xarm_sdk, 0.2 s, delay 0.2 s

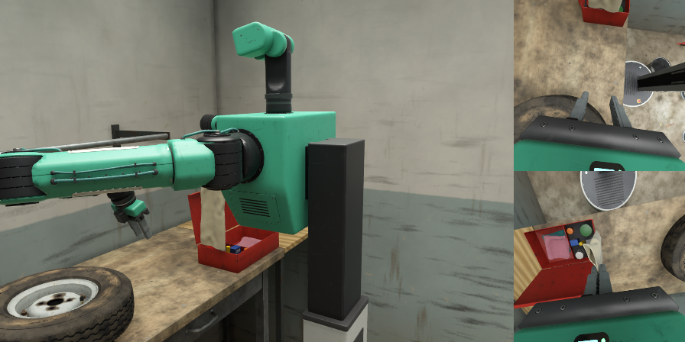R 447 -188 363, 3 1 -100, 0 100 1, 3. L 461 150 252, -3 -42 -91, -100 8 0, 41. Base. Camera -490 971 656, 53 -83 -17, -84 -54 -2
right.set_servo_cartesian([447.5, -188.1, 363.3, 179.6, 1.9, 179.9])
right.set_gripper_position(20)
left.set_servo_cartesian([461.3, 150.1, 251.8, -179.7, -25.2, -94.9])
left.set_gripper_position(318)
base.move(0.0, 0.0, 0.0)

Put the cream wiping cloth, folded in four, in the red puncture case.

right.set_servo_cartesian([449.3, -235.5, 360.8, 179.9, 0.0, 179.8])
right.set_gripper_position(17)
left.set_servo_cartesian([461.4, 150.3, 251.7, -179.7, -25.2, -94.9])
base.move(-0.1, 0.1, 0.0)
